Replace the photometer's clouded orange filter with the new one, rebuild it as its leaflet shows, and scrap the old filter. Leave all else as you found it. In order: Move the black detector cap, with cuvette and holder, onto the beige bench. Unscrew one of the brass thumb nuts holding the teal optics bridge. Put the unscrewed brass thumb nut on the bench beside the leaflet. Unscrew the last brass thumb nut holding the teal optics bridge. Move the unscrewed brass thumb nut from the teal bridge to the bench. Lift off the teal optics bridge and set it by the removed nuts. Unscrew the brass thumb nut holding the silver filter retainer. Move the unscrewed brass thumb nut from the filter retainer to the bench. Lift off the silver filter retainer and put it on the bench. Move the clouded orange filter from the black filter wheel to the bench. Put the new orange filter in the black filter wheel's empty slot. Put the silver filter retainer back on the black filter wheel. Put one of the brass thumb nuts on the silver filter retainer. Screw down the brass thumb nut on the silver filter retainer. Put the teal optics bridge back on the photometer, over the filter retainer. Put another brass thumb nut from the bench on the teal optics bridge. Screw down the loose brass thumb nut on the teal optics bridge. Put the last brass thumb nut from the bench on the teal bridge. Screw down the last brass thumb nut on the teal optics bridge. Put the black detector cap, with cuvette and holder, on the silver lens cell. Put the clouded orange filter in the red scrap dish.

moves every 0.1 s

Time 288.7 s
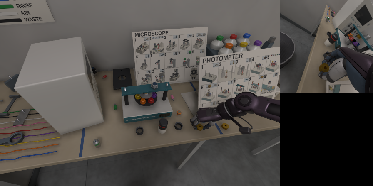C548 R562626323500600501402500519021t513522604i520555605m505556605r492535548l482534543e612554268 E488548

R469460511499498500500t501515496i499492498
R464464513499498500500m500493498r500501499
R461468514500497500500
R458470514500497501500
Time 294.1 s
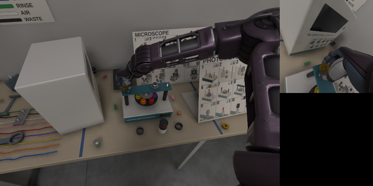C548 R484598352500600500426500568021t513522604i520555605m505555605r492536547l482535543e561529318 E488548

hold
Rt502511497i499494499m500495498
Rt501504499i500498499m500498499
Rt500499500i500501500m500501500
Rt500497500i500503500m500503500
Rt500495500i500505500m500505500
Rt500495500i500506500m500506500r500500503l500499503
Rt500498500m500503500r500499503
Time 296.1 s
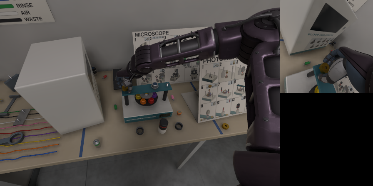C548 R484598352500600500426500568033t513516604i520562605m505562605r492534556l482532550e561529318 E488548

hold
R504498494
R509498492
R513498502
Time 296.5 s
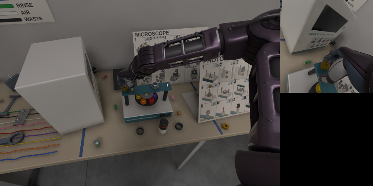C548 R487598350500600500426500567037t513516604i520567606m505566606r492534556l482532550e564529317 E488548

R514499514i500496499e506498497
R505500517i499493499m500497499
R492500513i499493499m500499500
R478500503i500499500
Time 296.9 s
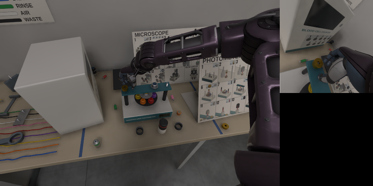C548 R486598357500600499426501568032t513516604i520560605m505562605r492534556l482532550e562529318 E488548

R471499493
R475499484
R481499477t506506500
R491499478t510512500i500501500
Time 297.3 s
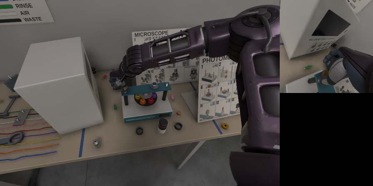C548 R478598351500600500426501567038t509511604i520561605m505562605r492534556l482532550e555529320 E488548

R506500485e510496496
R521500496t501502500e519497493
R528500506t499499500e523499492
R525500514
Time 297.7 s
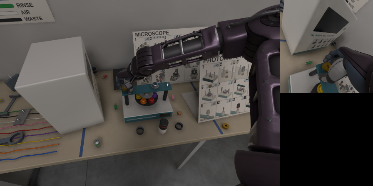C548 R486597350500600500426500567036t513518604i521565605m506568606r492534556l482532550e563528317 E488548

R518500519
R506500518i498494500m499495499
R492500513i499493500m500499500
R477500502i500498500
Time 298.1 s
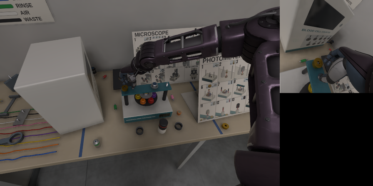C548 R486598357500600499426501568032t513517604i520561605m505561605r492534556l482532550e562529318 E488548

R471500492
R475499484i500501500
R480499478e488495502
R491499479t510511501
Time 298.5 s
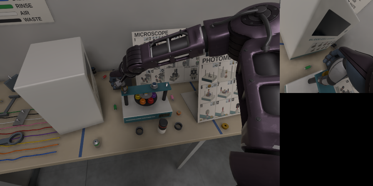C548 R477598350500600500426500567035t511514604i520562605m505562605r492534556l482532550e555528320 E488548

R506500485t505508500
R521500496t501502500
R528499506t499499500
R525499514
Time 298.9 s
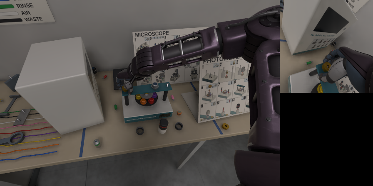C548 R486598350500600500426500567036t513517604i521565606m506568607r492534556l482532550e562528317 E488548

R518500519t499499500
R506501518m499495499e502509502
R492501513i499493499m500499499e491509506
R478500503i500498500
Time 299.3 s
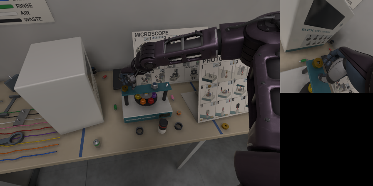C548 R488598357500600499426500568032t513517604i520562605m505561605r492534556l482532550e563531318 E488548

R471499492m500501500
R474499484i500501500
R480499477t506505500
R491499479t510511500
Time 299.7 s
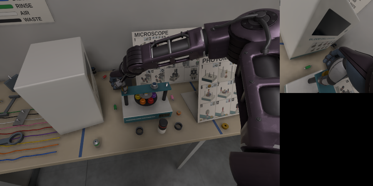C548 R478598351500600500426501567039t509511605i520561605m505562605r492534556l482532550e556530320 E488548

R506499485t505509500
R521500496t501502500
R528500505t499499500e522498492
R525499514
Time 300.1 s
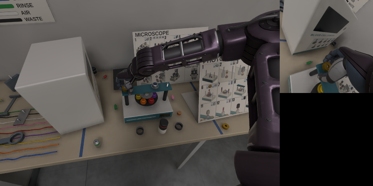C548 R486598350500600500426500567037t513517604i521565605m506568606r492534556l482532550e563530318 E488548

R517500519m499494499
R506500518i498494500m500494499
R492500513i499493500m500498500
R478500503i500498500m500501500
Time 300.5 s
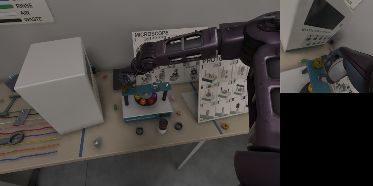C548 R486598357500600499426501568032t513517604i520561606m505561605r492534556l482532550e563530318 E488548

R471500492i500501500m500501500
R475499484i500501500
R480499478t506505500e488496502
R491499479t510511501e498495499
